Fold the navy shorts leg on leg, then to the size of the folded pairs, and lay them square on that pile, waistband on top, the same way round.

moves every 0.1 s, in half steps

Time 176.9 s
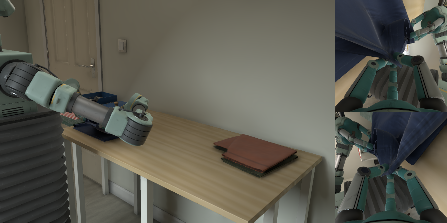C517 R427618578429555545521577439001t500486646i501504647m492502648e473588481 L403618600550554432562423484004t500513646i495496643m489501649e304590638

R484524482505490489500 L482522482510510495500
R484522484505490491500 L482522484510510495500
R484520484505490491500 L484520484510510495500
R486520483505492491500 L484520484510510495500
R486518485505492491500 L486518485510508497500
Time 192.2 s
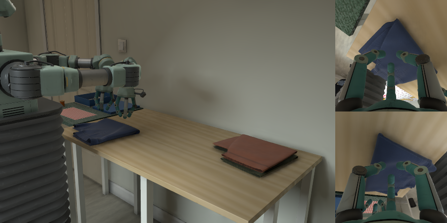C517 R448613608491599493422489439029t500478647i519511647m480511647e459553541 L415612639490599495585511551029t500522646i520488647m481489646e350553638

R500498498
hold
Lt500513501i494503501m506504501
Lt500519504
Lt500519503i494504500
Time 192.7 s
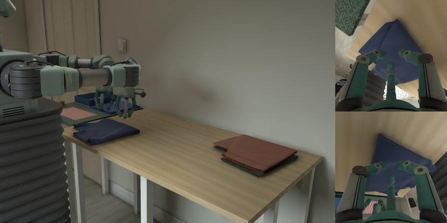C517 R448613608491599493422489439029t500478647i519511647m480511647e459553541 L415612639490599495585511551031t500532648i516490648m484491647e350553638

Lt500520501i494504499m506503499
Lt500520500
Lt500520498
Lt500520497
Lt500516497
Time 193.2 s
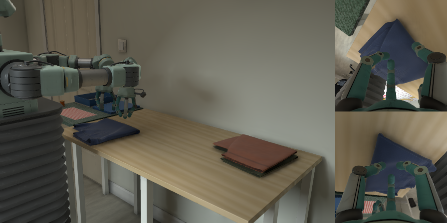C517 R448613608491599493422489439029t500478647i519511647m480511647e459553541 L415613639490599495585511551042t500563648i511494647m490494646e350553638

hold
Lt500505500
Lt500502500
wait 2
Rt500487501i494497501m506497501
Rt500481503
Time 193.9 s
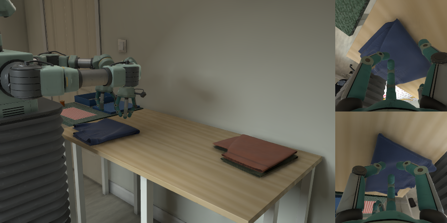C517 R448613608491599493422489439030t500475647i519511647m481511647e459553541 L415612639490599495585511551049t500573647i510494647m490494646e350553638

Rt500481503i494497501m506497501
Rt500480501i494497499m506496499
Rt500480500
Rt500480499i497498499
Rt500480497
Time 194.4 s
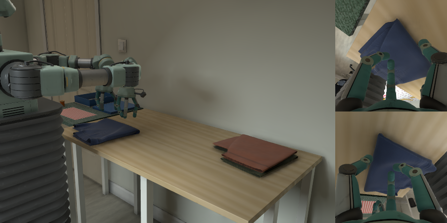C517 R448613608491599493422489439039t500443649i511507647m489506647e459553541 L415612639490599495585511551049t500573647i510494647m490494646e350553638

Rt500484498
Rt500489498
Rt500495499
hold
hold
R500504498 L502504502
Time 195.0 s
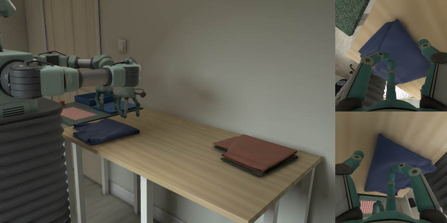C517 R448613608491599493422489439049t500426647i510506647m489506647e459553541 L415612639490599495585511551049t500573647i510494647m490494646e350553638

R502512500 L504512504
R502520504 L509520507
R504524504 L511524507
R503526506 L511528509500498500500
R504528504 L511530507
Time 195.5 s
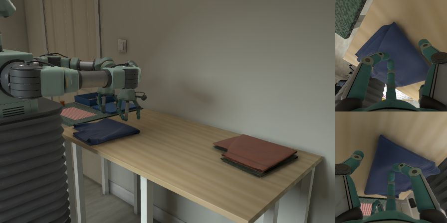C517 R449617609491599493422489439049t500426647i510506647m489506647e458556542 L417617641490599494585511551049t500573647i510494647m490494646e352555637

R502528502 L509530505
R502530500 L506530503
R500528500 L502530502
R500530498 L500530500
R500526498 L498526498
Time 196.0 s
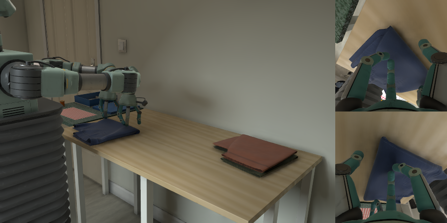C517 R450624610491599493422488439049t500426647i510506647m489506647e457560543 L418625642490599494585512552049t500573647i510494647m490494646e354560635

R500526498 L498524498
R498522498 L498522496
R498520496 L500520498
R498516496 L500516498
R500512496 L500512498
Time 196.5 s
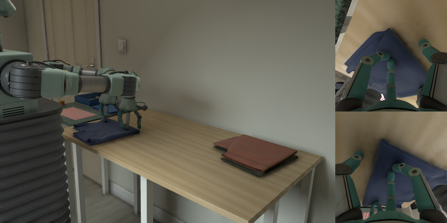C517 R450630610491599493422488439049t500426647i510506647m489506647e456563543 L419630642490599494585511552049t500573647i510494647m490494646e355563635

L498506496
hold
hold
R498498498
hold
hold
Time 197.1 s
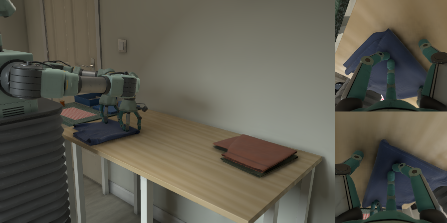C517 R450631610491599493422489439049t500426647i510506647m489506647e456564543 L418631642490599494585511552049t500573647i510494647m490494646e355564635

R498500496 L498500496
hold
R498502496 L498502496
R500502496 L498502498
L498504498
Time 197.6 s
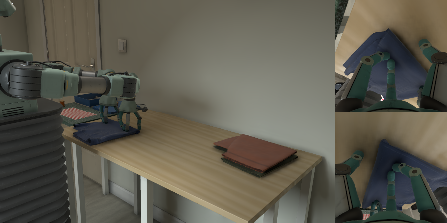C517 R450632610491599493422489439049t500426647i510506647m489506646e456564543 L418632642490599494585511552049t500573647i510494647m490494646e354564635

hold
R498500498
hold
R498502498
hold
L498502498
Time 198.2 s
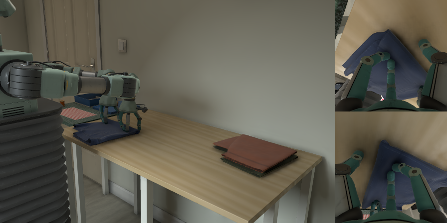C517 R450632610491599493422489439049t500426647i510506647m490505646e456565544 L418632642490599494585511552048t500574647i510494646m490494646e355564635

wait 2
Lt500502499
Lt500503499
Lt500501500
hold
Lt500487501
Lt500477503
Lt500477502
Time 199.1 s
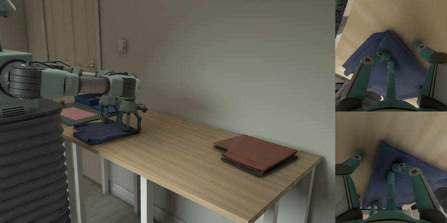C517 R450632610491599493422489439049t500426647i510506647m490505646e456565544 L418632642490599494585511552039t500560648i510494646m490494646e355565635

Lt500478501
L498502496t500477498
L498502496498500500500t500477496
Lt500482498
Lt500488500
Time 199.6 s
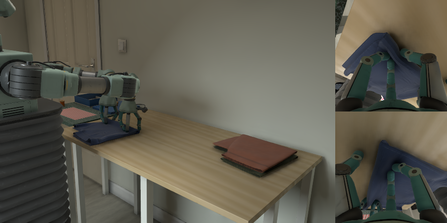C517 R450632610491599493422489439049t500426647i510505647m490505646e456565544 L418632642491599494585511552020t500530646i510494646m490493646e354565635

L498500498t500490501
Lt500489500
Lt500489499
hold
Lm500502500
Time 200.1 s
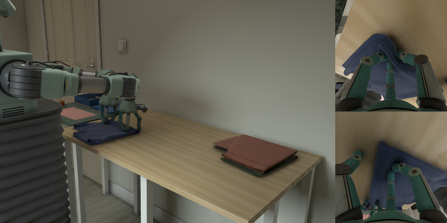C517 R450632610491599493422489439049t500426647i510505646m489506646e456565544 L419632642491599494585511552015t500521648i509493647m490492647e355565635

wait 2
R500500496t500513501
Rt500523503
Rt500523502
Rt500520501
Rt500518500
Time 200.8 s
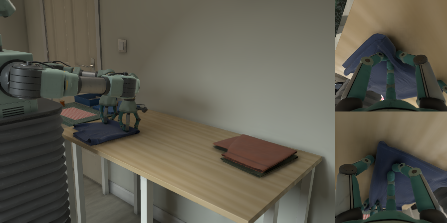C517 R450632610491599493422489439032t500451649i510505646m489506646e456565544 L418632642491599494585511552014t500520648i509493647m490492647e355565635

Rt500516499
Rt500515499
Rt500515499
Rt500514499
Rt500514498
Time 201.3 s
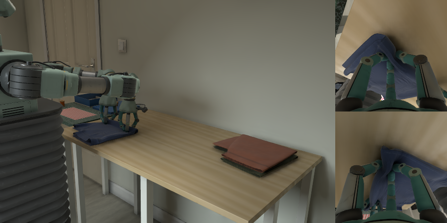C517 R450632610491599493422489439018t500473649i510506647m489507647e456564544 L418632642491599494585511552014t500520648i509493647m490492647e355564635

Rt500510498
L498502498
hold
Rt500503499i497497500m503497500 Li497504500m503504500
Ri496496500m504496500 Lm504504500
Li496504500
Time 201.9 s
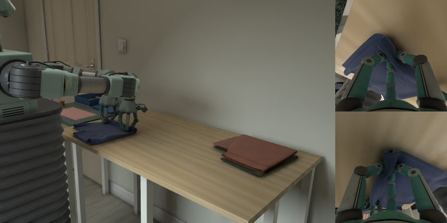C517 R450632610491599493422489439013t500479648i508506648m490507648e456564544 L418632642491599493585511552012t500520648i508494647m491493648e355564635

Ri495496499m505496499 Li495505499m506505499
Rt500503499i494495499m501498499 Li495505499m506505499
Ri494495499 Li494505499m502503499
Rt500508497i492495495m508494495 Lt500488495i488509492m512509491
Rt500517492i482488486m519488487 Lt500479490i478515482m523515482
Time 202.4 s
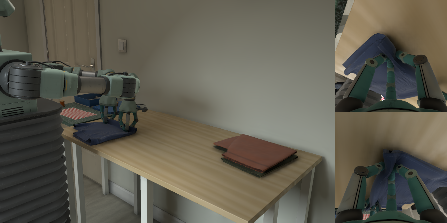C517 R450632610491599493422489439008t500479647i505505648m493505646e456564544 L418632642490599494585512552005t500519647i505496648m494496647e355564635

Rt500525487i473483476m528483478 Lt500472485i471518473m529518474
Rt500526486i472483475m528483477 Lt500474486
Rt500524487i473484476m526484478 Li472517475m528517476
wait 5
R497494494 L496496496502500500500
R495488492502500498500 L493490495502500498500
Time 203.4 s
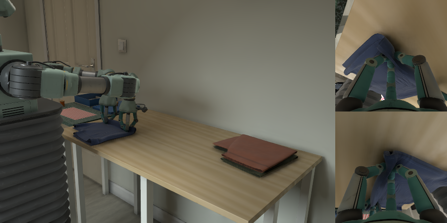C517 R450631610491599493422489439003t500482646i505502646m495503645e456564544 L418632642491599494585511552003t500516647i504497647m495497646e355564635

R495480492 L493482493504500498500
R495476490504502496500 L491478493504500496500
R493472491504502496500 L491472493504500496500
R493470491504500496500 L491470493504500496500
R491468491504500496500 L493466491504502496500
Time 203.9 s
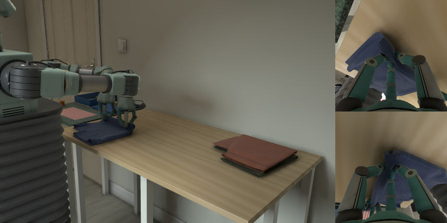C517 R449627608494600495421493439003t500482646i505502646m495502645e459562541 L417627640494600497585507552002t500516647i505497647m495497646e351562637

R493466491504500496500 L491466491504502496500
R493462489504500496500 L491462491504500496500
R491458489504500496500 L491460489504500496500
R491456489504500496500 L489458489503500494500
R489456487504500496500 L489454487
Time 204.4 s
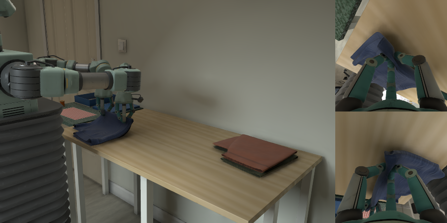C517 R447619607498600498421497439003t500482646i505502646m495502645e461557539 L415619639498600499586502551002t500516647i505497647m495497646e347558639

R488450485506500495500 L486450485503500494500
R486446483506500495500 L486446483503500494500
R486444481505500493500 L486444481503500494500
R486442479503500494500 L486440481503500494500
R486440479503500494500 L486438479503500494500
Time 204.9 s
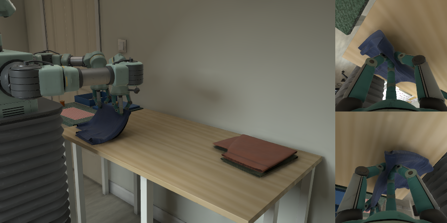C517 R444607603503600502421503439003t500482646i505502646m495502645e464550535 L413607635503600502586497551002t500516647i505497647m495497646e342552642

R486436481504500496500 L486436481503500494500
R488436481506500495500 L488436481503500494500
R490436483505500493500 L490436483503500494500
R492436485505500493500 L492436485503500494500
R495436488505500493500 L495438486503500494500
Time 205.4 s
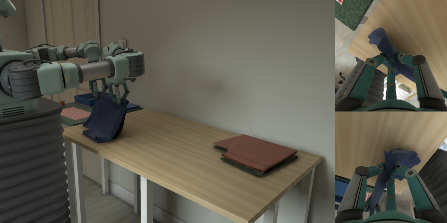C517 R442593600507600506421509439003t500482646i505502646m495502645e465541532 L411594632508600505586491551002t500516647i505497647m495497646e338545643

R501436490503498494500 L501436488503498494500
R509436489503498494500 L507436487503498494500
R517436486503496494500 L512434485505496493500e519468490
R522434484506496495500 L516436480e523470488
R528436481506494495500 L521436474505496493500
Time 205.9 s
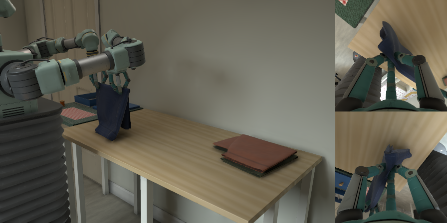C517 R445580598511599509423514437003t500482646i505502646m495502645e466531529 L413580629512599508584486553002t500516647i505497647m495497646e339537642

R532438479506494495500 L525438471
R536446478505494493500 L527444469505496493500
R536452476505496493500 L529452469503496494500
R536464476503496494500 L529464469503496494500
R536474476504494496500 L529474469503496494500
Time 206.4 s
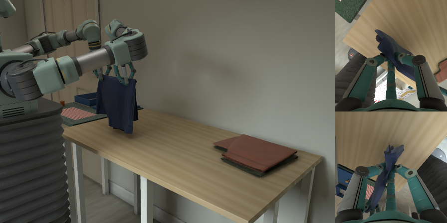C517 R454569594515598513427520435003t500482646i505502646m495502645e468524521 L420570623516598511582480554002t500516647i505497647m495497646e345530638

R538484476504492496500 L531484469504494496500
R540488476504492496500 L531488467504492496500
R540490474504492496500 L533490464504490496500
R539490472504492498500e519510466 L532490462504490496500
R541490470504492498500e518512464 L534490462504492496500
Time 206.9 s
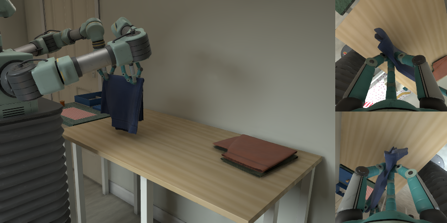C517 R463567588516597517431523431003t500482646i505502646m495502645e471524513 L428568616518597515577476559002t500516647i505498647m495497646e353528634

R543492469504492498500 L534490462502492496500
R543494471504492496500 L536494462502492496500
R543494471502492498500 L536492462502492496500
R543492471502492498500 L536494460504492498500
R543492469502492498500 L534494460504492498500
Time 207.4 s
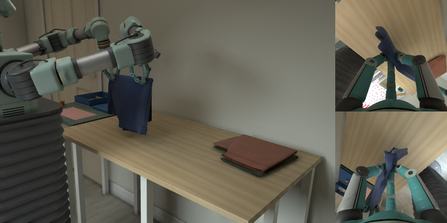C517 R473566582517597520436526427003t500482646i505502646m495502645e475525504 L436567607519596518573474563002t500516647i505498647m495497646e362526627

R541492470504492496500 L534494460502492498500
R541494470 L534494462502494496500
R539494472504494498500 L535494464502494496500e539506468
R538494474502494498500 L533496464502494496500e541508466
R538494474502494498500 L531496467502494498500
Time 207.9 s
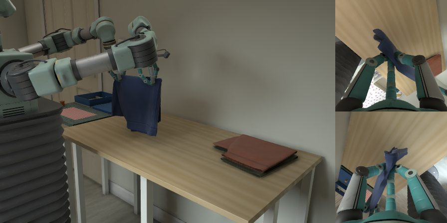C517 R483566576517596523441529425003t500482646i505502646m495502645e477526495 L445566599520596520569471567002t500516647i505498647m495497646e371526620

R536496476502494498500 L531496467502494498500
R534496474502494498500 L529496469502496498500
R532496477502494498500 L527496469502496496500
R530496477502496498500 L525496471502496496500
R526494481502496498500 L522496476502496498500
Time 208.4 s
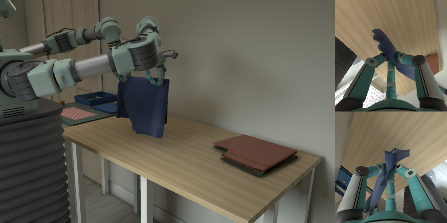C517 R491566571518595525444530423003t500482646i505502646m495502645e478528489 L452566592521595522566469568002t500516647i505498647m495497646e378525612

R517494486 L514496482
hold
hold
hold
hold
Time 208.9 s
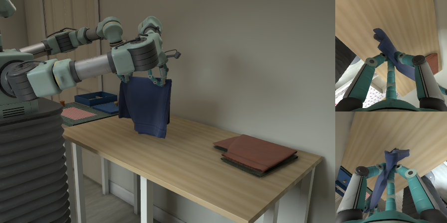C517 R493566569518595525445531422003t500482646i505502646m495502645e478528487 L454566591521595523566469569002t500516647i505498647m495497646e380525609

hold
R496496500
R494496501 L494496501
hold
hold
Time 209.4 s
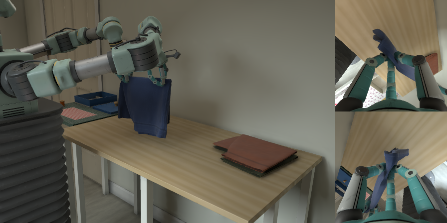C517 R493566570518595525445531422003t500482646i505502646m495502645e478528487 L453566591521595523566469569002t500516647i505498647m495497646e380525610

hold
hold
hold
hold
hold
hold
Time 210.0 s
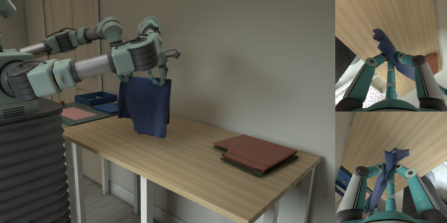C517 R493566570518595525445531422003t500482646i505502646m495502645e478528487 L453566591521595523566469569002t500516647i505498647m495497646e380525610

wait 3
B501498498
B505492492
B512481483
B519470472
B525459463
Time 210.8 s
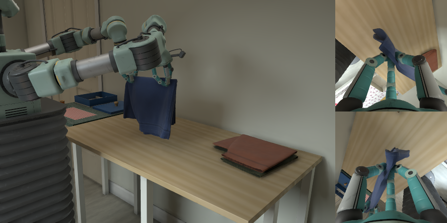C517 R501565562520595524442531425003t500482646i505502646m495502645e485528480 L463565586523595521568469566002t500516647i505498647m495497646e392525606

B529451455
B532445451
B533442448
B533442448
R492492499 B532445449
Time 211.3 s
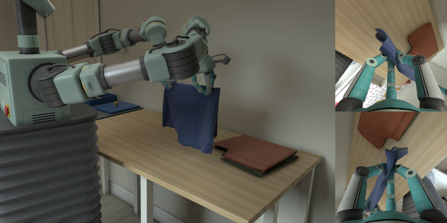C517 R540566525523595521429531436003t500482646i505502646m495502645e508528447 L507566554525595518579469553002t500516647i505498647m495497646e439525588

B529450454
B525457461
B520467470
B514478479
B507490489
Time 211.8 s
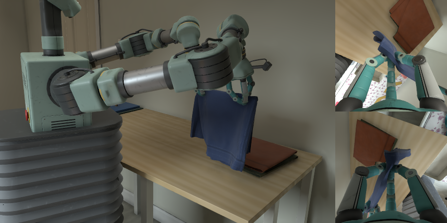C517 R564566493525595518422531446003t500482646i505501646m495502645e521527421 L534566526527595515585469542002t500516647i505498647m495497646e470525570

hold
hold
hold
hold
hold
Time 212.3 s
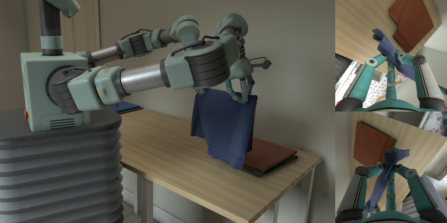C517 R563565493526595517422531446003t500482646i505501646m495502645e521528420 L533566527528595514585469542002t500516647i505498647m495497646e471525569

hold
hold
hold
R494496503 L494496503
hold
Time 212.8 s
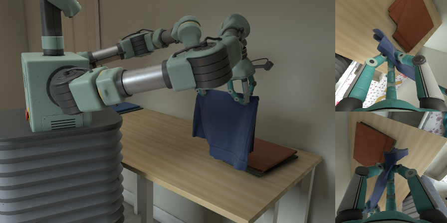C517 R563566493525595517421531446003t500482646i505501646m495502645e521528420 L534566526527595514585469542002t500516647i505498647m495497646e471525569

L498498498
R498496498
hold
hold
hold
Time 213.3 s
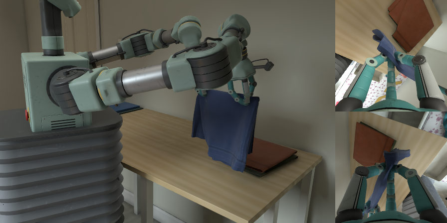C517 R564566492525595517421531446003t500482646i505501646m495502645e521528420 L534566526527595514585469542002t500516647i505498647m495497646e471525569

hold
hold
hold
hold
hold
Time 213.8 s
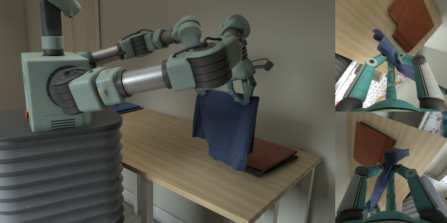C517 R564566492525595517421531446003t500482646i505501646m495502645e521528420 L534566526527595514585469542002t500516647i505498647m495497646e471525569

hold
hold
hold
hold
hold
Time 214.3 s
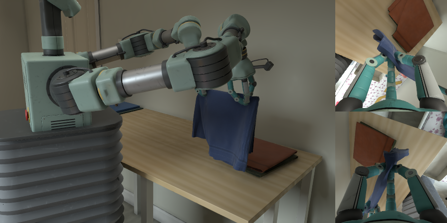C517 R563566492525595517421531446003t500482646i505501646m495502645e521528420 L534566526527595514585469542002t500516647i505498647m495497646e471525569

hold
hold
hold
hold
hold
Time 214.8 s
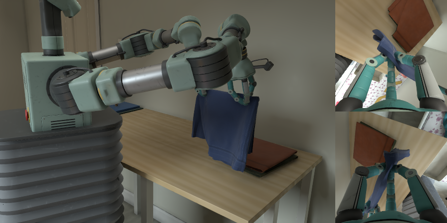C517 R563566492525595517421531446003t500482646i505501646m495502645e521528420 L534566526527595514585469542002t500516647i505498647m495497646e471525569

hold
hold
hold
hold
hold
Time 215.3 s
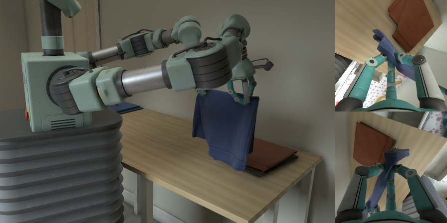C517 R563566492525595517421531446003t500482646i505501646m495502645e521528420 L534566526527595514585469542002t500516647i505498647m495497646e472525569

Re501506508 Le501504494
Re501508510 L496494500e499506492
R496494500e499512510 Le497510488
Re497514512 Le497512488
Re497516514 Le497514486
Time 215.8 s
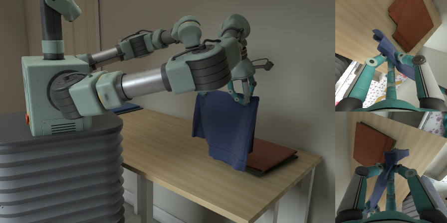C517 R564566492525595517421531446003t500482646i505501646m495502645e521529420 L534566526527595514585469542002t500516647i505498647m495497646e471526568

Re495518515 Le494514484
Re496518517 Le494516483
Re494520517 Le494518481
Re494520519 Le492518479
Re494520519 Le492518477
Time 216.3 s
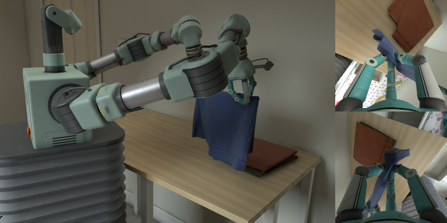C517 R563566492525595517421531446003t500482646i505501646m495502645e519533423 L534566526527595514585469542002t500516647i505498647m495497646e469529565

Re492520519 L496496502e492520477
Re492520519 Le492520477
Re494518519 Le492520477
Re494518519 Le494518477
R496496500e494514517 Le494516479
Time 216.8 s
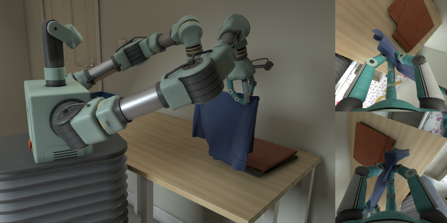C517 R564565492525595517421531446003t500482646i505501646m495502645e517537426 L534566526527595514586469542002t500516647i505498647m495497646e467533560

R496498500e495514515 L496498500e496514482
Re497510512 Le498512484
R498498502
hold
hold
